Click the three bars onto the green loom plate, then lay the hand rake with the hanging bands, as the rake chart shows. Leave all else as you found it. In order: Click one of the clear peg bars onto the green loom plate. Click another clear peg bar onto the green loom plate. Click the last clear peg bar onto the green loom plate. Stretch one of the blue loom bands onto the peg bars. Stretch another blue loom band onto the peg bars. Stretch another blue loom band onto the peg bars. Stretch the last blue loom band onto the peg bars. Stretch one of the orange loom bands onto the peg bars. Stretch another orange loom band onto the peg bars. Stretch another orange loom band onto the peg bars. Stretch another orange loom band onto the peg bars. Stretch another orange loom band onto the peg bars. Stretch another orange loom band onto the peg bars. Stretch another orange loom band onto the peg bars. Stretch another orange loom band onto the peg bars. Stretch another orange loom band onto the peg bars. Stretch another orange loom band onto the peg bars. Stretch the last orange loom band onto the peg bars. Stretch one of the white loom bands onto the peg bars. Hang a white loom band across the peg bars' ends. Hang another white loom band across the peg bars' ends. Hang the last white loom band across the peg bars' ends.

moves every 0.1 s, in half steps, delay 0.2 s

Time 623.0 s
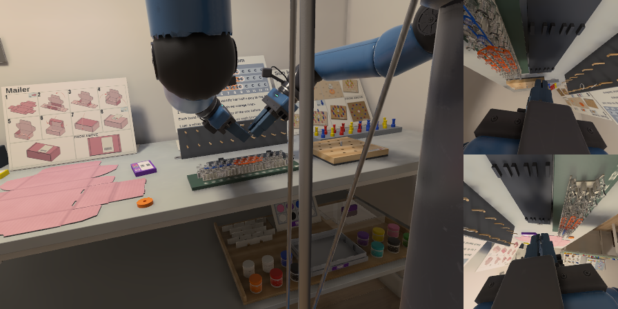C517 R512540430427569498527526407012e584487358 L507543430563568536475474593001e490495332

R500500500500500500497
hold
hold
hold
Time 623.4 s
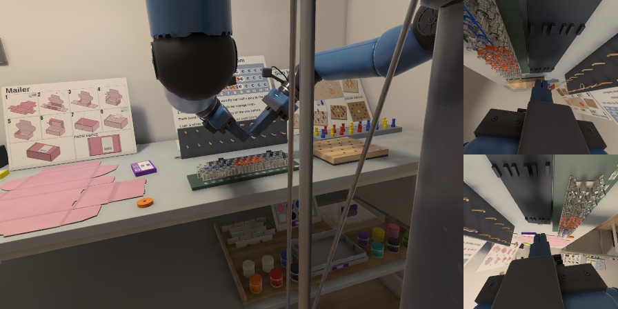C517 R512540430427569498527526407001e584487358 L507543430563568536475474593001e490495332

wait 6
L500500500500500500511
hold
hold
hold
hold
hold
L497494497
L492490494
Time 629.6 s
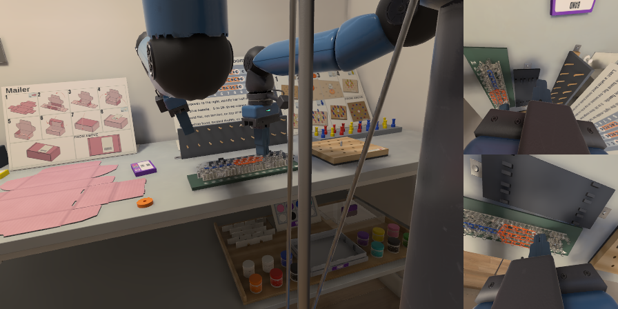C517 R517553418499600500569500572001e569483358 L468536428516591539475466591000e488495332

R495500488500440500500
R493500487499438499500
R492500488499438499500
R491500490500440500500
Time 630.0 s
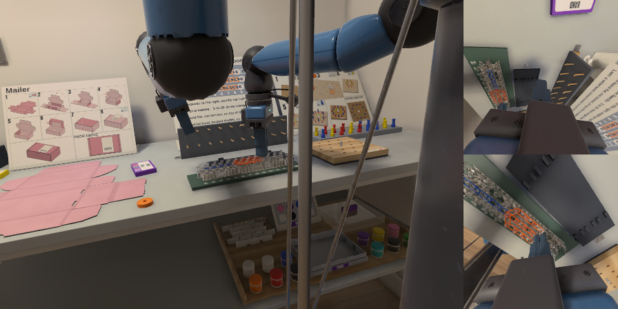C517 R516553416500600500529500596001e569484356 L468536428516591539475466591000e488495332

R491500490499444501500
R491500490497450500500
R492500491500470500500
R493500493500488500500
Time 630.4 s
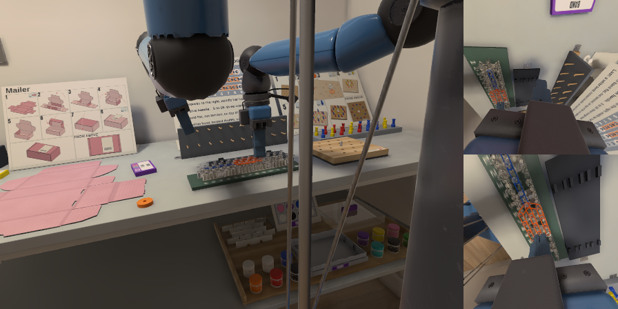C517 R515553414500600500484500599001e569484356 L468536428516591539475466591000e488495332

hold
hold
hold
hold
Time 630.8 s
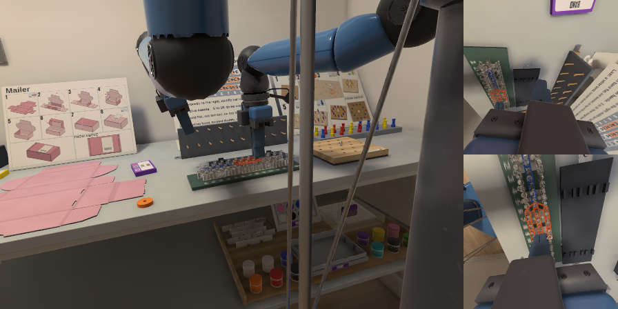C517 R514553414501600501470499596001e568484356 L468536428516591539475466591000e488495332

R497500494
hold
R496500496
R496500501
R495500507
R495500510
R495500513
R494500514
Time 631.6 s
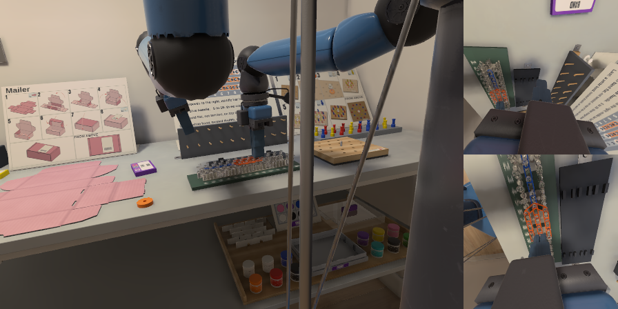C517 R514553414501600500470500595001e567483357 L468536428516591539475466591000e488495332

R491500517
R491500519
R492498521
R492500515
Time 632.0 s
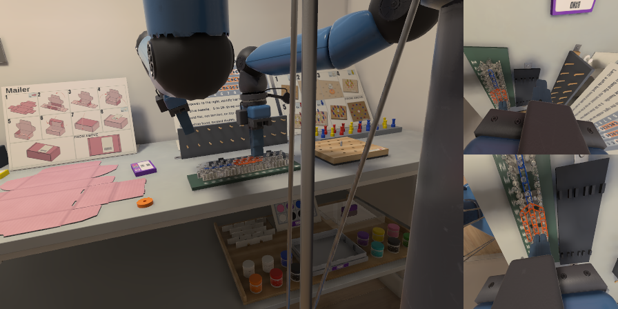C517 R513553416501600499470501596000e566481359 L468535428516591539475466591000e488495332

R491500511
R490498507
R490498504
R489500502
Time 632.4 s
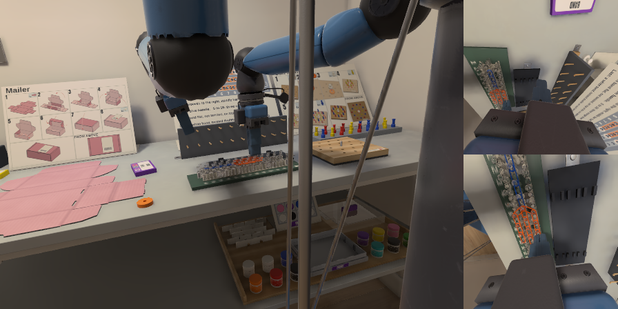C517 R512553419501600500471501596001e564479362 L468536428516591539475466591000e488495332

R487500501
R486500499
R487500498
R487500498
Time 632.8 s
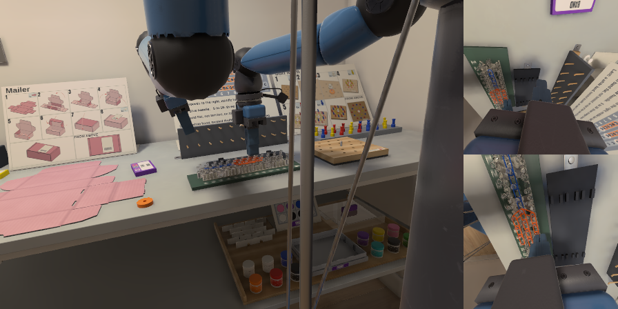C517 R511553420501600500471501596001e563478362 L468536428516591539475466591000e488495332

hold
R492500500
hold
hold
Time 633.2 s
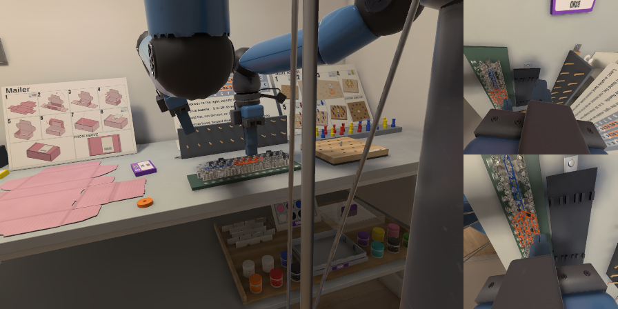C517 R510553419501600500471500596001e562478362 L468536428516591539475466591000e488495332

R499500501500500500500
hold
R497500500
hold
R500500500500500500500
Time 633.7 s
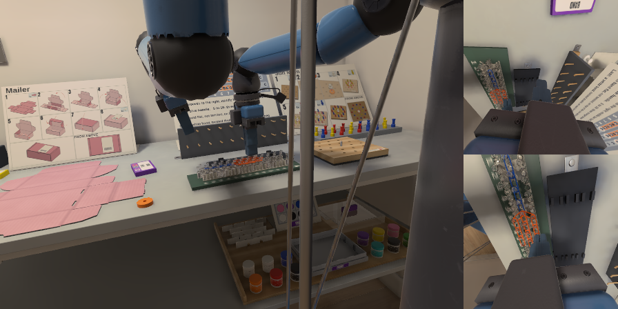C517 R510553419502600500470501596001e562478363 L468536428516591539475466591000e488495332

hold
hold
hold
R500500500500500500500
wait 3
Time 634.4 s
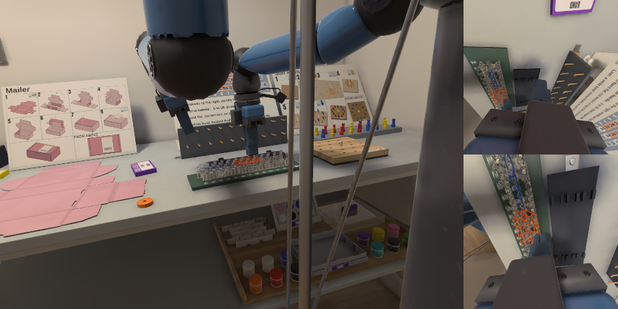C517 R510553419502600499470501595001e562478362 L468536428516591539475466591000e488495332

R497500500500500500507
hold
hold
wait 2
R496500501503500503500
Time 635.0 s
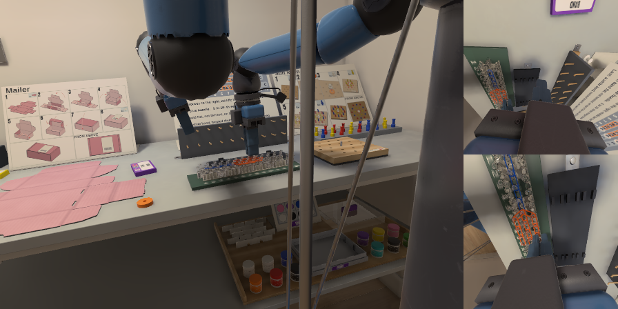C517 R510553419503600499470502595006e562478363 L468536428516591539475466591000e488495332

R494500503503502506500
R498500504
R503500503
R504500504
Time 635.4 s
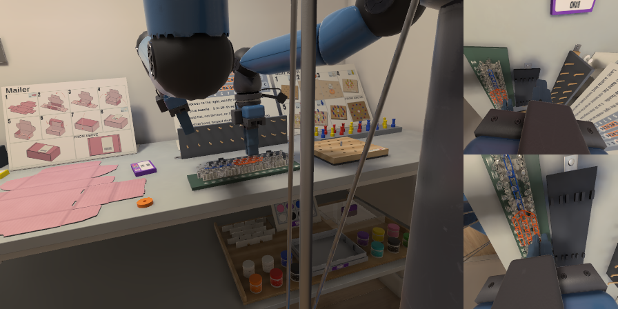C517 R510553419501600500471500596006e563478362 L468536428516591539475466591000e488495332

R505500506
R504500507
R502500509
R501500510
